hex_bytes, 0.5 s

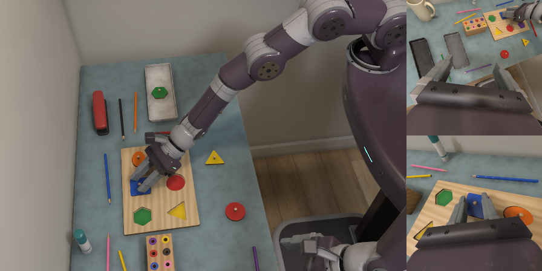R -183 1041 630, -69 59 -43, -53 0 85, 35. L 149 835 310, -63 73 25, 36 0 93, 94. Camera 1072, -1 80 61, 100 1 0

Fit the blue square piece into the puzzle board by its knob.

8C37FA69D7FA8087FA6BA800800800800800800000
